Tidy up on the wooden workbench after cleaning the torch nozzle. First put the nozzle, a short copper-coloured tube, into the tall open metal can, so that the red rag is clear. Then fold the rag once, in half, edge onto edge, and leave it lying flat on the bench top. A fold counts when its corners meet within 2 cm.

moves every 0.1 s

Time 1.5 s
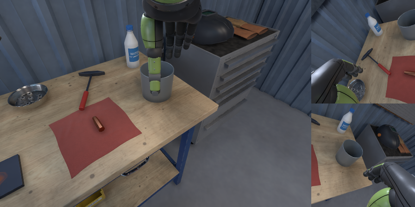C544 R502540317500600500515500599096t515488623i521606624m504606625r487607622l472604602e575500281 L409538328500600499485499401096t515512623i521394624m504394625r487393622l472396602e372530250

R501499499 L501499499
hold
L500502500
L497506502500501499500
L495511504500502498500e496512500
L493516506500502498500e496513500
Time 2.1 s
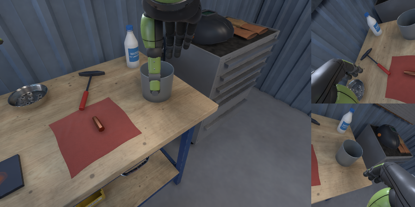C544 R502540317500600500515500599096t515488623i521606624m504606625r487607622l472604602e575500281 L408541330501600499484499401096t515512623i521394624m504394625r487393622l472396602e371533251

L494522508499503498500e495518502
L495527511499505497500e495522505
L497531513499506497500e495525507
L501534515499507497500e496527510
L507538516500509497500e497528512
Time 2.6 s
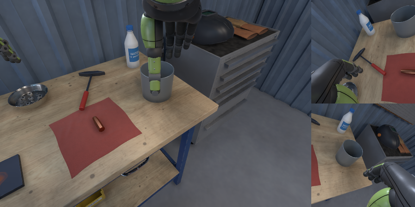C544 R502540317500600500515500599096t515488623i521606624m504606625r487607622l472604602e575500281 L406557336507600497474498403096t515512623i521394624m504394625r487393622l472396602e369544254

L512540517500510497500e499528515
L519539518500512498500e501526518
L524540518500513499500e502526521
Re499498501 L529538517501514500500e505522522
L534536516502515501500e506519522
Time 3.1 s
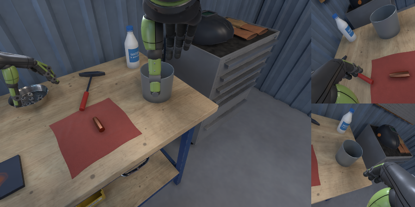C544 R502541317500600500515500599096t515488623i521606624m504606625r487607622l472604602e575500281 L417581346509599494452500412096t515512623i521394624m504394625r487393622l472396602e370560265

L536532513502515501500e508514524
L537530510502515502500e509512523
L536526508503515502500e510511522
L534523506503514502500e509508519
L530519505503512503500e509504518
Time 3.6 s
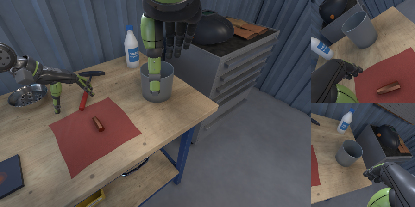C544 R502540317500600500515500599096t515488623i521606624m504606625r487607622l472604602e575500281 L436596352505600497429501430096t515512623i521394624m504394625r487393622l472396602e375566277

L526514503503510503500e509502517
L522510501502508502500e508502514
L516507500502506502500e506502510
L509503500501504501500e502500504
L504501499
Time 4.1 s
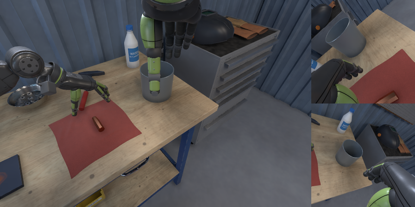C544 R502540317500600500515500599096t515488623i521606624m504606625r487607622l472604602e574500280 L445602354500600500420500441096t515512623i521394624m504394625r487393622l472396602e379567284

hold
hold
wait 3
L502498498
L502497498
hold
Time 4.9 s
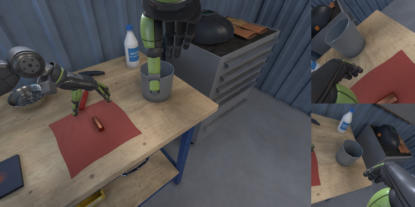C544 R502540317500600500515500599096t515488623i521606624m504606625r487607622l472604602e574500280 L446602354500600500420500441096t515512623i521394624m504394625r487393622l472396602e379567284

hold
L500502498t500498501i500502501m500502500r500502500l500502501
L499507497t500489501i500512501m500512500r500512500l500509505
L499513496501501500500r500512500
R501499498 L498519495t500486500i500512500m500512500r500512500
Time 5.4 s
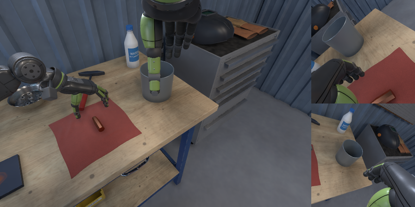C544 R502540317500600500515500599096t515488623i521606624m504606625r487607622l472604602e574500280 L445606353500600500419500441082t515502624i521406626m504404625r487404622l472404607e378567282

L498521495500501501500t500488500i500511500m500512500r500512500l501511503
L498522496t500487500i500512500m500512500r500512500l501511502
L499521497t500486500i500512500m500512500r500512500l500512501
L499518498t500488500i500511500m500512500r500512500l500509499
L500516498t500490499i500504499m500503499r500505500l499504499
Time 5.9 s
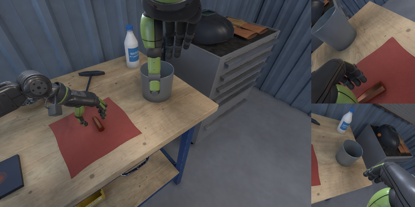C544 R502540317500600500515500599096t515488623i521606624m504606625r487607622l472604602e575500280 L444618352500600500419500442045t515483624i521423626m504422625r488422622l473420609e377570280

L501513498t500499500i500504500m500504500r500504500l500504500
L501509499t500498500i500503500r500502500
L501504499t501483497i500512499m500507499
L501501499t500499500i500501500m500502500
Lm500501500
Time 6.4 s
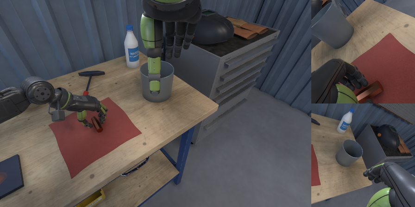C544 R502540317500600500515500599096t515488623i521606624m504606625r487607622l472604602e575500280 L444622351500600500419500442030t516473623i521430625m504426625r488425622l473423609e377571280

hold
hold
hold
L501501499
L501503499
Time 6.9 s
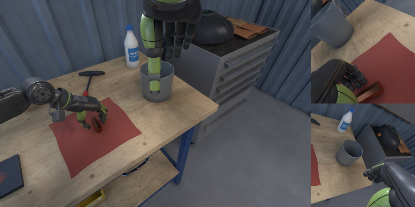C544 R502540317500600500515500599096t515488623i521606624m504606625r487607622l472604602e575500280 L444623351500600500419500442039t515480624i521426625m504426625r488425622l473423609e377571280

L501503499
L500503499
L500503499
L501503499
L501503499
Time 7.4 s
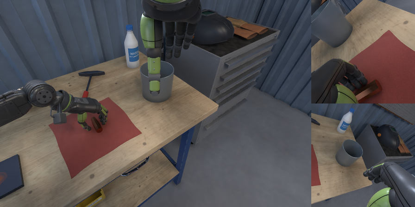C544 R502540317500600500515500599096t515488623i521606624m504606625r487607622l472604602e575500281 L444625352500600500419500442039t515480624i521426625m504426625r488425622l473423609e378572280

L501499499
hold
L501499499
hold
hold
hold
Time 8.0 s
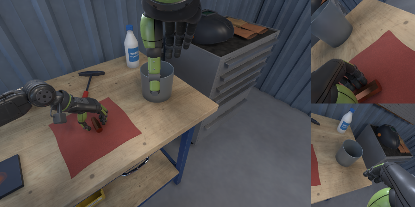C544 R502540317500600500515500599096t515488623i521606624m504606625r487607622l472604602e575500281 L444625352500600500419500442039t515480624i521426625m504426625r488425622l473423609e378572280

L501498498
L501497498i500499500
L501497499
hold
hold
Lt500496500i500505500m500505500r500505500l500505500
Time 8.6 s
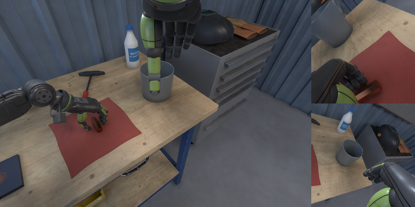C544 R502540317500600500515500599096t515488623i521606624m504606625r487607622l472604602e575500281 L444624351500600500419500442040t515480624i521425625m504426625r488425622l473423609e378571280

hold
Lt500496500r500505500l500505500
Lt500497500i500505500m500505500r500505500l500505500
Lt500497500i500505500m500505500r500505500l500505500
Lt500497500r500505500l500505500
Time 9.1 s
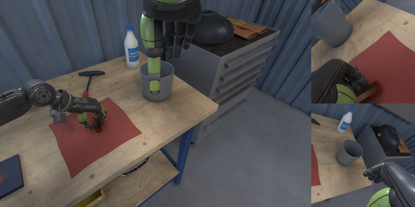C544 R502540317500600500515500599096t515488623i521606624m504606625r487607622l472604602e575500280 L444624351500600500419500442026t515475624i521434625m504434625r488433622l472432609e378571280

Lt500496500i500505500m500505500r500505500l500505500
Li500505500m500505500r500505500l500505500
Lt500496500i500505500m500505500r500505500l500505500
Lt499500500i500501500m500501500r500505500l500505500
Lt500493498i500502499m500501499r500504500
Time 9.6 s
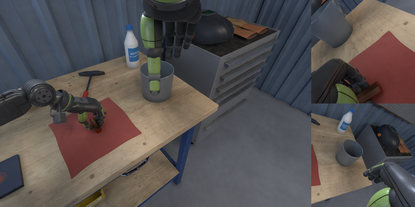C544 R502540317500600500515500599096t515488623i521606624m504606625r487607622l472604602e575500280 L444624352500600500419500442021t515474625i521438626m504438626r488440622l472439609e378571280

Lt501486496i500505498m500502498
Lt501481494i500508497m500504498r500503499
Lt501483495
Li499510497m500505498r500504499l500501500
hold
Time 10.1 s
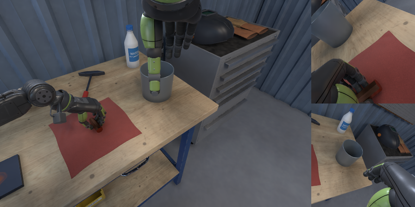C544 R502540317500600500515500599096t515488623i521606624m504606625r487607622l472604602e575500280 L444624351500600500419500442019t516471624i521437625m504438625r487441622l472441609e378571280

Lt500484496
L501498499
L501493499
L503486500
L504475502500499500500
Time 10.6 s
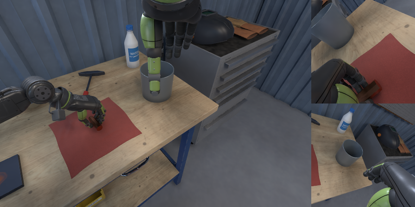C544 R502540317500600500515500599096t515488623i521606624m504606625r487607622l472604602e575500280 L444620352500600500419500442018t516471624i520437625m504438625r487442622l472441609e378571280

L507465503
L509456505499498501500
L512452507499497501500t499484495m501504499
L517453511499497501500
L522456514499497501500
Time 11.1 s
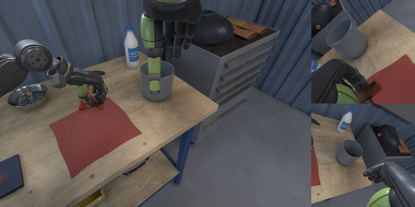C544 R502540317500600500515500599096t515488623i521606624m504606625r487607622l472604602e575500281 L451597357498600498422498438018t516471624i520437625m504438625r487442622l472441609e382568288

L528462519499496502500
L532468523499496502500
L536476526499497501500e535489535
L538483527499496501500e538488533
L540490528500496501500t498484495i500510497e540490530
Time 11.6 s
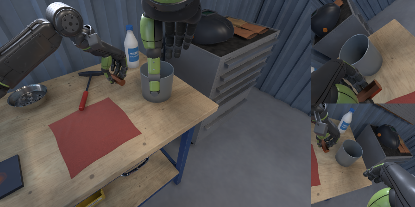C544 R502540316500600500515500599096t515488623i521606624m504606625r487607622l472604602e574499280 L469583371496600495427494432018t516471624i520437625m505438625r487442622l472441609e400562308

L541495529500497501500
L541497530500497501500
L541498530500496501500
L541499530500496501500
L540499529500497501500t498484495r501504498
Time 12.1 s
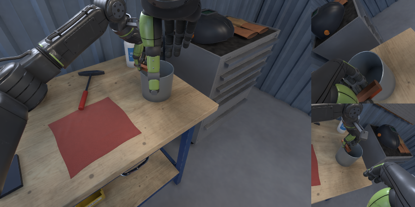C544 R502540316500600500515500599096t515488623i521606624m504606625r487607622l472604602e574499280 L491582388494600493431491428018t516471624i521437625m505438625r487442622l472441609e426557320

L536499527500497501500
L531499523500497501500
L522499516
L513500509501499500500
hold
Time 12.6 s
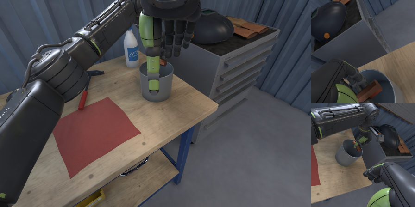C544 R502540316500600500515500599096t515488623i521606624m504606625r487607622l472604602e573499280 L503582397493599492434489425018t516471624i521438625m505438625r487442622l472441609e450550323

L500499500
hold
hold
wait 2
L500499498
L499500497
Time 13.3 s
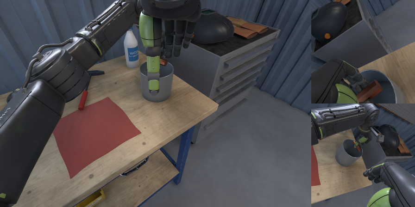C544 R502540316500600500515500599096t515488623i521606624m504606625r487607622l472604602e574499280 L503582398493599492434490425018t516471624i521438625m505438625r487442622l472441609e450550323

hold
L500499498
hold
hold
L499504500
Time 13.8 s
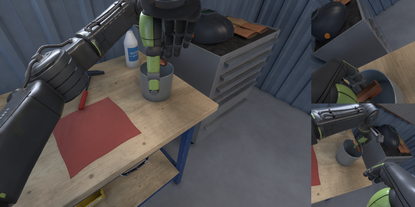C544 R502540316500600500515500599096t515488623i521606624m504606625r487607622l472604602e574499280 L503583397493599492434490425018t516471624i521438625m505438625r487442622l472441609e450551323

L499512501
L498525501
L498534501500500501500
L499540501
L500541499e498519500
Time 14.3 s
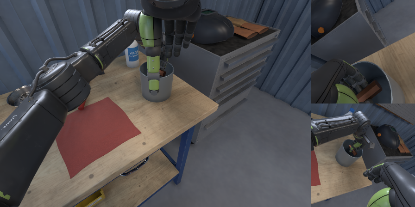C544 R502540316500600500515500599096t515488623i521606624m504606625r487607622l472604602e574499280 L502598399493599492434489425018t516471624i521438625m505438625r487442622l472441609e449559323

L500542498
L500540499
L499537499
L500529498
L500518498
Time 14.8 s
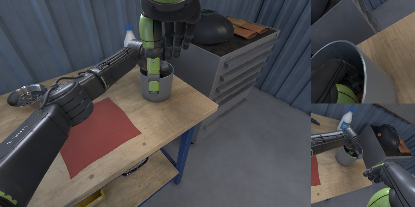C544 R502540316500600500515500599096t515488623i521606624m504606625r487607622l472604602e574499280 L502620399493599492434489426018t516471624i521438625m505438625r487442622l472441609e449570322

L500508498
hold
hold
L500498499
hold
